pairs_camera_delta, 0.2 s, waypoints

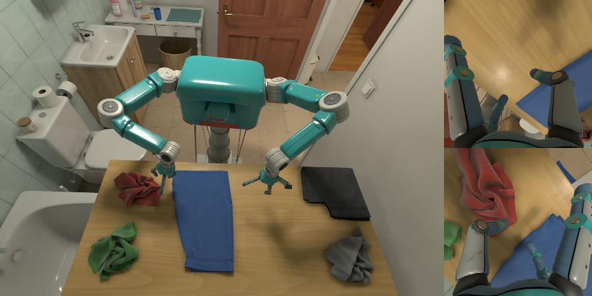R -285 134 1038, -35 54 76, 93 16 32, 45, tips 0 -30 123, 96 0 109, 0 29 123, -96 0 108. L 192 165 965, -5 57 82, 6 82 -57, 56, tips 0 35 123, 96 0 108, 0 -35 123, -96 0 109. Base. Camera 1881, 4 -57 -82

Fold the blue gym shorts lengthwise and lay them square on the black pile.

R: position x=+15 y=+14 z=-22 rotation rx=+0.1 ry=-1.2 rz=-0.5 grip=+1 thumb thumb_x=+0 thumb_y=-1 thumb_z=+0 index index_x=+1 index_y=+0 index_z=+0 middle middle_x=+0 middle_y=+0 middle_z=+0 ring ring_x=+0 ring_y=+0 ring_z=+0 | L: position x=+0 y=+0 z=+0 rotation rx=+0.0 ry=-0.5 rz=-0.8 grip=+1 index index_x=+0 index_y=+0 index_z=+0 middle middle_x=+0 middle_y=+0 middle_z=+0 ring ring_x=+0 ring_y=+0 ring_z=+0 | base forward=+0 left=+0 turn_left=+0.0
